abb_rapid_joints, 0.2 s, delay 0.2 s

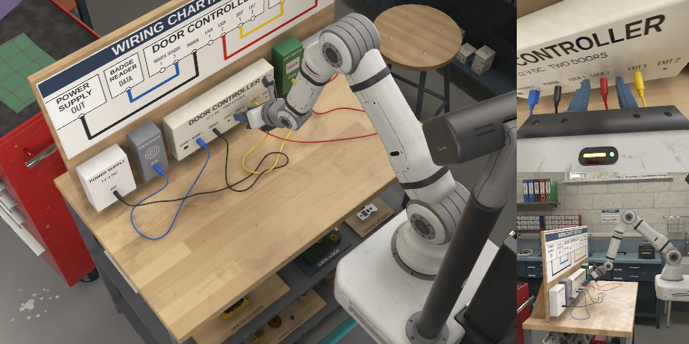R joints -2 43 119 -10 -34 -161, 682 42 90, 78 13 -62, 0 -98 -20, 40. Torso joints 580. Base. Camera -303 753 1517, 46 -35 -81, -63 -77 -3
MoveAbsJ [-1.8,42.8,119.3,-10.4,-34.2,-160.9], vmax, fine, tool0;
g_MoveTo 39.5;
Set_torso [580.0];
Set_base [0.0,0.0,0.0];

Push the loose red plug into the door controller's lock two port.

MoveAbsJ [-1.4,36.3,124.3,-11.2,-32.8,-160.3], vmax, fine, tool0;
g_MoveTo 59.5;
Set_base [-0.1,0.0,0.0];
